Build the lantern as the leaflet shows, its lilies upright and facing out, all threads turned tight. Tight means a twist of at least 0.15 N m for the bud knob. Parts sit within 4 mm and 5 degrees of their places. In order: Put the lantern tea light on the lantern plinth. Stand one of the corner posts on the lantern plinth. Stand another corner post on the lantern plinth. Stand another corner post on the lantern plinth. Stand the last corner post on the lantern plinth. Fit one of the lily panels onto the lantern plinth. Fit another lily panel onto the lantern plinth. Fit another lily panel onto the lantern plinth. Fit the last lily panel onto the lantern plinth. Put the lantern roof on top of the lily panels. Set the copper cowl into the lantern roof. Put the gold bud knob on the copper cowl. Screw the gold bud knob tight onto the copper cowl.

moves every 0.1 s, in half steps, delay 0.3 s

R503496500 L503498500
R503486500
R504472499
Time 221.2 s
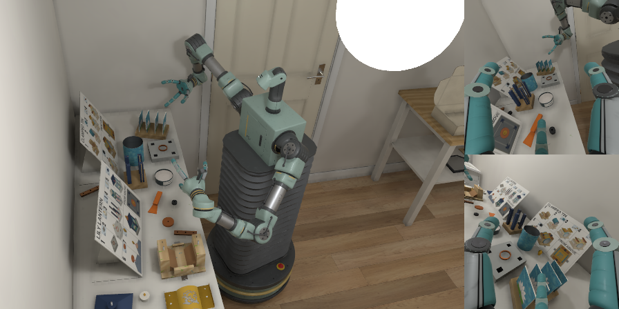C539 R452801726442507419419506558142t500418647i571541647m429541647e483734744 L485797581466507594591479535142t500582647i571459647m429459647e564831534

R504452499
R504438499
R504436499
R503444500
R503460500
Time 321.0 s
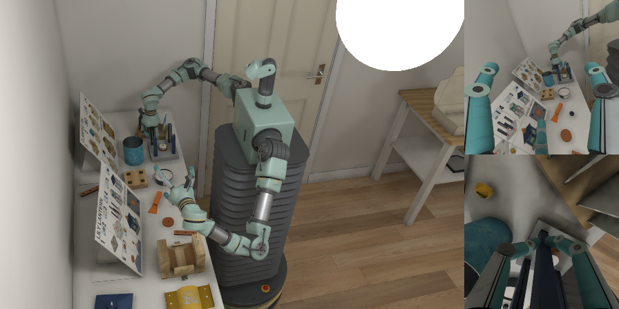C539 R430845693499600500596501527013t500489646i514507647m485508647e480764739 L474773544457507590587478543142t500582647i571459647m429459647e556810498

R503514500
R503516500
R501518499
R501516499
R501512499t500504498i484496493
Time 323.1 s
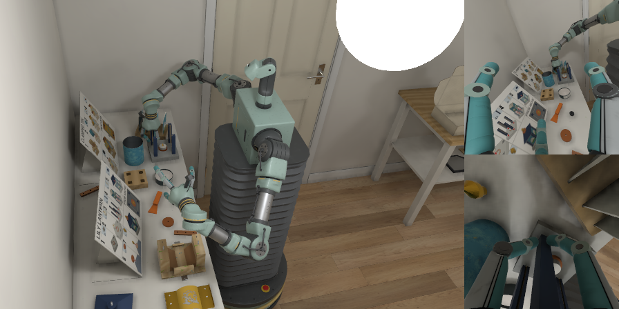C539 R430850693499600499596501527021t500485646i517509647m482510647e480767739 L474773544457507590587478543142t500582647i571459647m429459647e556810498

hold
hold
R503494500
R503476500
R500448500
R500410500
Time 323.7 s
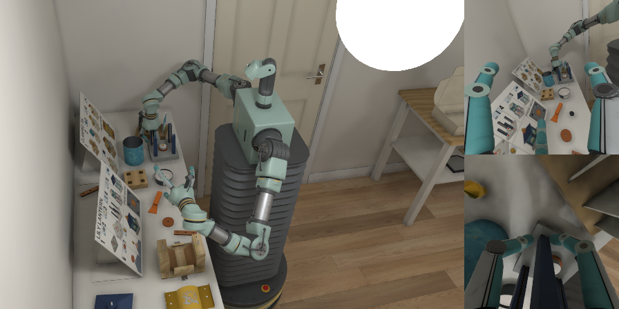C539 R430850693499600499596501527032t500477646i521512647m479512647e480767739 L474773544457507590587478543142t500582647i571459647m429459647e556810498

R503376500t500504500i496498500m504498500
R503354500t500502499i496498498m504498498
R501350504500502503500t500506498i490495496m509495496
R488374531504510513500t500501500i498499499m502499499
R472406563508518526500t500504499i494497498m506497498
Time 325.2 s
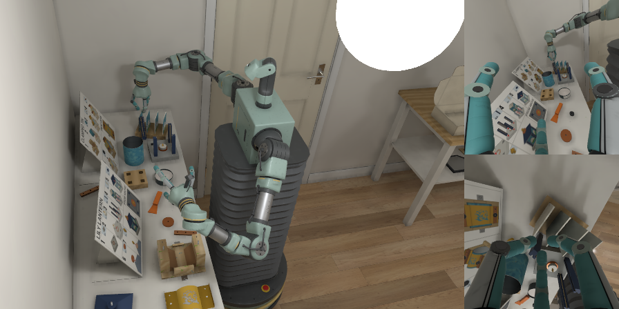C539 R413823724496600501600504498023t500481646i517511647m483511647e484755743 L474773544457507590587478543142t500582647i571459647m429459647e556810498

R501506504
hold
R501500499500502500500
R501498499
hold
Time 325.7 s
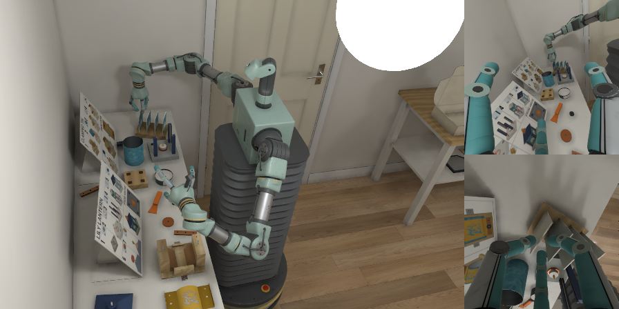C539 R411828728500600500600500494023t500481647i517510647m483509647e480757740 L474773544457507590587478543142t500582647i571459647m429459647e556810498

hold
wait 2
R501502499
R501508499
R501516499
R503522500t500501500i499499500m501500500
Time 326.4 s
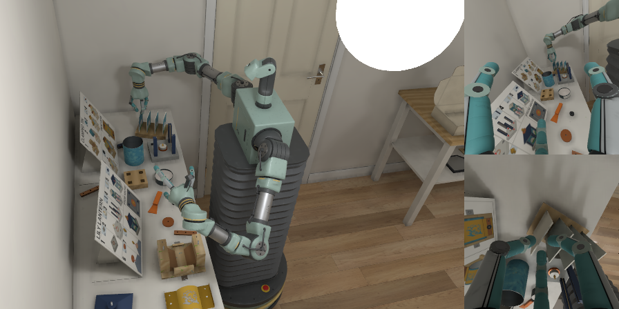C539 R411828728500600500600500493023t500481647i517510647m483509647e480757740 L474773544457507590587478543142t500582647i571459647m429459647e556810498

R503530500t500504499i495497498m506497498
R503536500t500502500i498499500m502499500
R503534500t500504499i495497498m505497498
R503528500t500503501i498499501m502499501
R503518497t500504500i497498500m503498500
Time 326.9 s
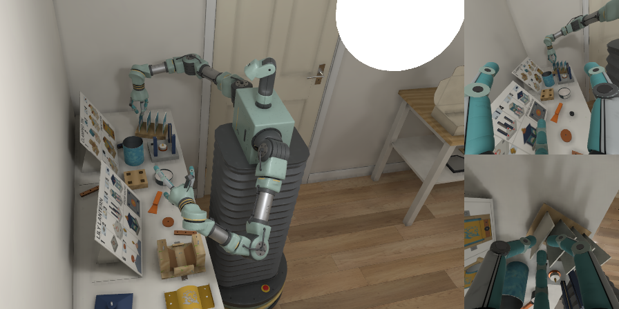C539 R410832728500600500600500493020t500482646i516509647m485509647e479759739 L474773544457507590587478543142t500582647i571459647m429459647e556810498

R503512497t500504501i497498501m503498501
Rt500505500i496498500m504498500
Rt500505500i496498500m504498500
Rt500501500i495497500m505497500
Ri500499499
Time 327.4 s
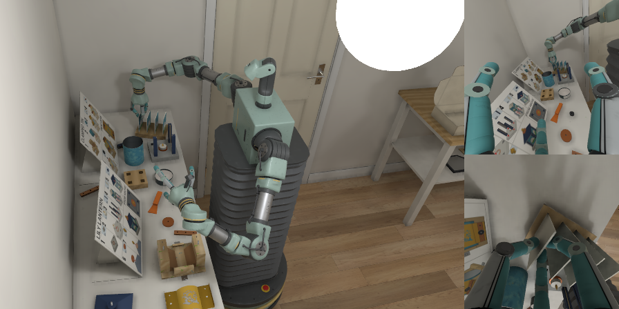C539 R410837728500600500600500493009t500487647i511507646m489506647e479761738 L474773544457507590587478543142t500582647i571459647m429459647e556810498

Rt500505498i497497498m503497498
Rt500511495i491494494m508494494
R503498500t500515492i485491491m513491490
Rt500515492i485490490m514490489
R503492500
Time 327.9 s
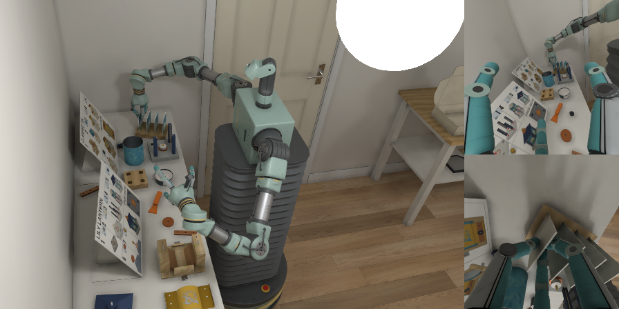C539 R410838728500600500600500493003t500490647i508505647m494505647e479762738 L474773544457507590587478543142t500582647i571459647m429459647e556810498

R503470500i487490491m514490490
R503440500
R503396497
R506362497501496501500
R514344486501478504500
R529346475504454507500m513489490
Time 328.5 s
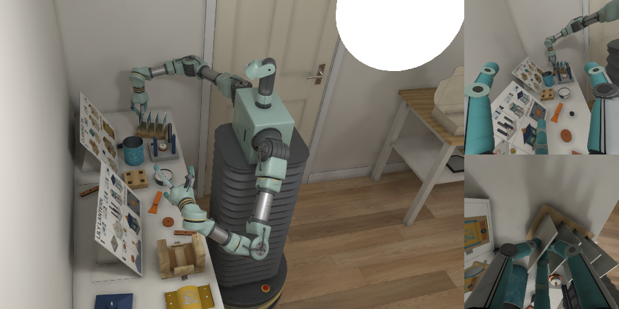C539 R410833728500600500600500493000t500491647i506505646m494505646e479760739 L474773544457507590587478543142t500582647i571459647m429459647e556810498

R543370459510430513500
R555396450516412520500i486490490m514490489
R562422444523400525500
R564438439526394525500
R565452438525390512500
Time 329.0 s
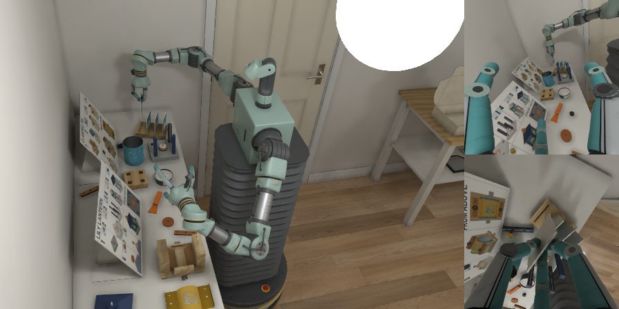C539 R414807724495600502598504517000t500491647i506505646m494505646e484750743 L474773544457507590587478543142t500582647i571459647m429459647e556810498

R564462437521388499500
R560472438516388479500
R558480439511390465500
R557488441504392455500
R555494442498394452500e457470466
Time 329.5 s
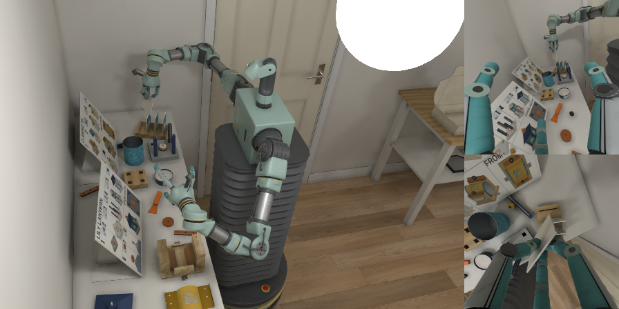C539 R426796713481598508562505579000t500491647i506505646m494505646e493747750 L474773544457507590587478543142t500582647i571459647m429459647e556810498

R552504448494402456500e464474471
R546512453492412466500
R536522466492434477500
R526526478493456487500
R516522488496474493500
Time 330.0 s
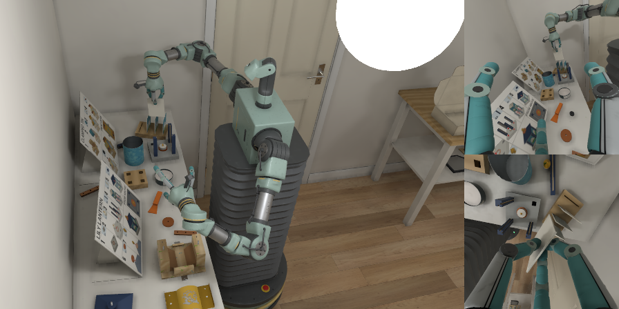C539 R436795702504600505496496600000t500491647i506505646m494505646e488743746 L474773544457507590587478543142t500582647i571459647m429459647e556810498

R507516493
hold
hold
hold
hold
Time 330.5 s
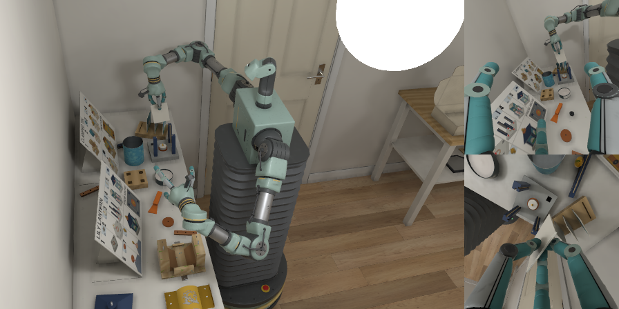C539 R440800698512599503470500595000t500491647i506505646m494505646e486743744 L474773544457507590587478543142t500582647i571459647m429459647e556810498

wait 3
R504502502494500503500
R504508502491500503500
R504512502491500503500
R506512500
R503510500
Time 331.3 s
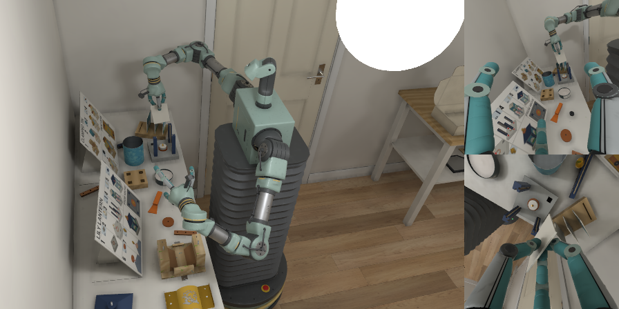C539 R440800698511599502470501595000t500491647i506505646m494505646e486743744 L474773544457507590587478543142t500582647i571459647m429459647e556810498

R503510500
R499506499
R494502497
R495498491
R495498489
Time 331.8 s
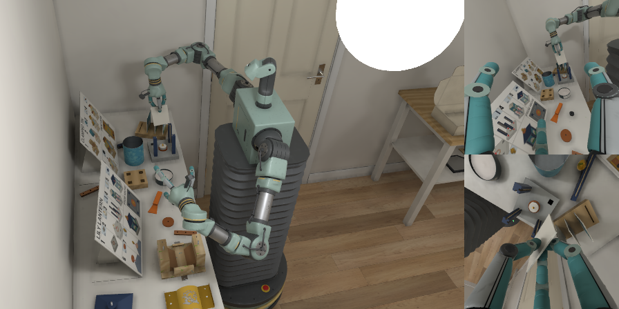C539 R440803698511599499470504595000t500491647i506505646m494505646e487745746 L474773544457507590587478543142t500582647i571459647m429459647e556810498

R492498491500496500500
R490498496499494501500
R496498501498494507500
R507500504495496513500
R515504507494498517500
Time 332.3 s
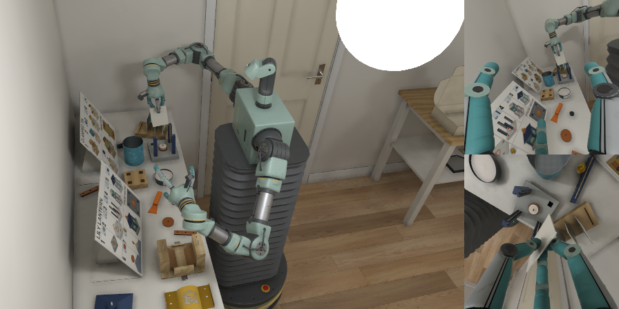C539 R439803696511599499469504595000t500491647i506505646m494505646e486745744 L474773544457507590587478543142t500582647i571459647m429459647e556810498

R521506508492500518500
R522504506
R521502505497502508500
R517502500500506503500
R511502497501512501500
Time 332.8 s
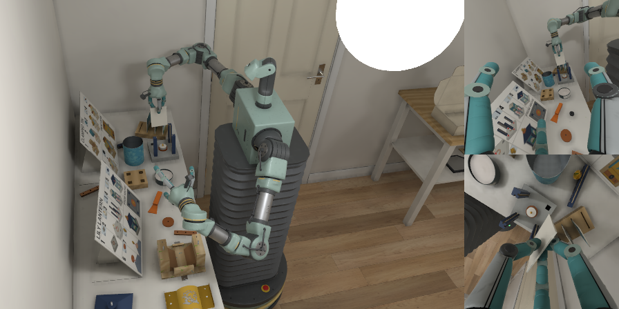C539 R440805697502600496466504594000t500491647i506505646m494505646e489747747 L474773544457507590587478543142t500582647i571459647m429459647e556810498

R507502496
R504504499
R504504502500500500500
R503506503500496500500
hold
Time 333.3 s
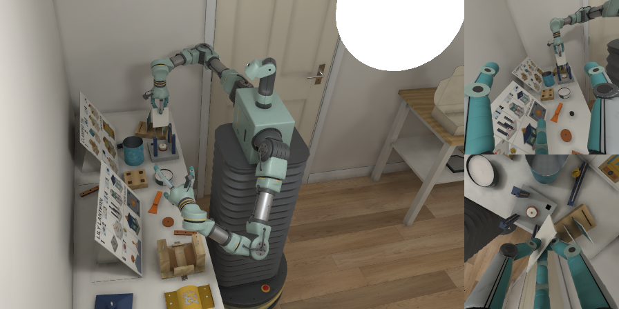C539 R442806697500600496471504596000t500491647i506505646m494505646e493748749 L474773544457507590587478543142t500582647i571459647m429459647e556810498

R503504500
R503500500500498500500
hold
hold
hold
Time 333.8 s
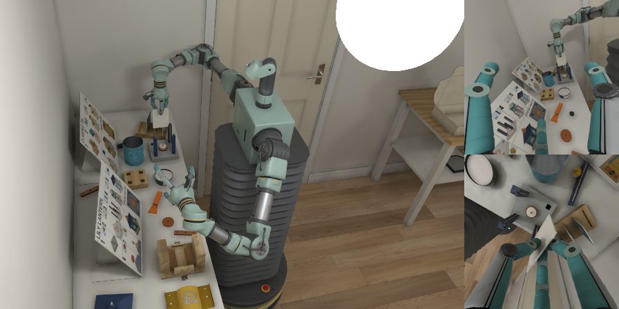C539 R442807698500600496470504595000t500491647i506505646m494505646e493748750 L474773544457507590587478543142t500582647i571459647m429459647e556810498

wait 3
Rt500518489i481487485m520487485
Rt500519488i479487483m521486483
R503492500t500520488
R503486500m521486483
R503476500
R503470500
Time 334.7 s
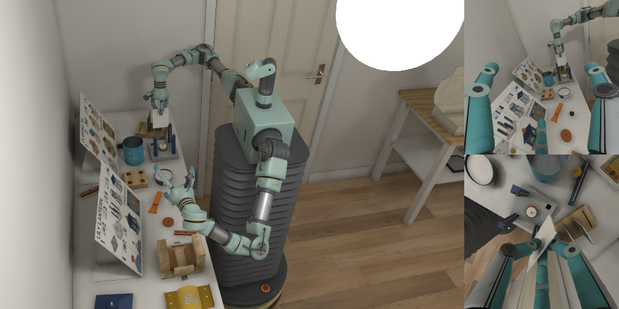C539 R442807698500600496469504595000t500491646i505505645m495505646e493748750 L474773544457507590587478543142t500582647i571459647m429459647e556810498

R501468499
R501472499
hold
hold
R503494500
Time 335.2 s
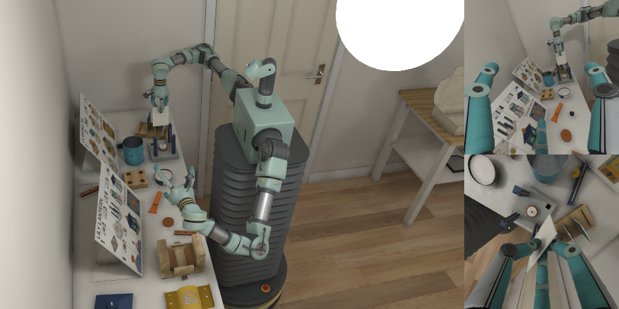C539 R442803698500600496469504595000t500492646i505505645m495505646e493747750 L474773544457507590587478543142t500582647i571459647m429459647e556810498

hold
hold
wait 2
R500490500502500496500
R497482500502502490500
R493480498503502483500
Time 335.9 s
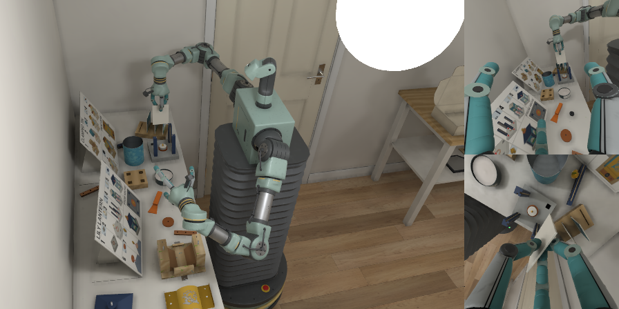C539 R442801698500600496469504595000t500492646i505505645m495505646e493747749 L474773544457507590587478543142t500582647i571459647m429459647e556810498

R492484497505502479500
R493494498
R496502498503500489500
R500506500
hold
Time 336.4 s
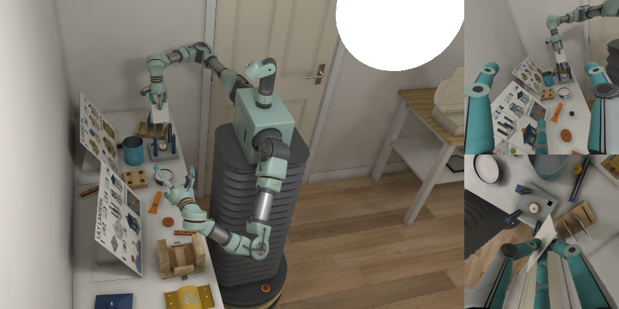C539 R441799698508600498470505595000t500492646i505505645m495505646e489745747 L474773544457507590587478543142t500582647i571459647m429459647e556810498

hold
hold
hold
hold
hold
hold
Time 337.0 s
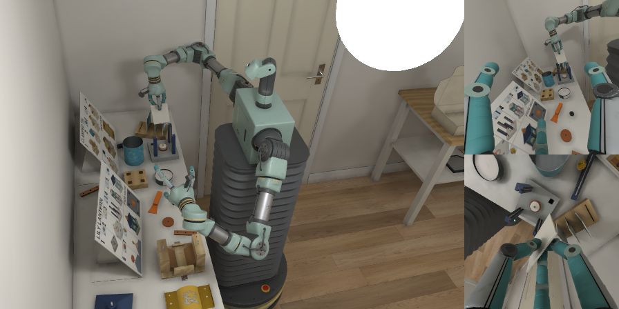C539 R440800698512599499470505595000t500492646i505505645m495505646e487745745 L474773544457507590587478543142t500582647i571459647m429459647e556810498

hold
R503502500501502501500
R501508501
R501512501
R503512500
R503510500
R503508500
R499506499
